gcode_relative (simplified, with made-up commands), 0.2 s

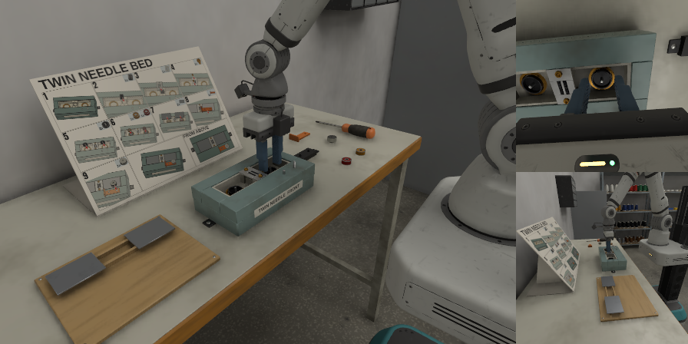R 476 106 865, 0 0 -100, -6 -100 0, 35. Base. Camera 38 640 1229, 58 -65 -49, -76 -65 -4

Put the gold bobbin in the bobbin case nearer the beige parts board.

G91 G1 X-4.8 Y-16.4 Z23.5
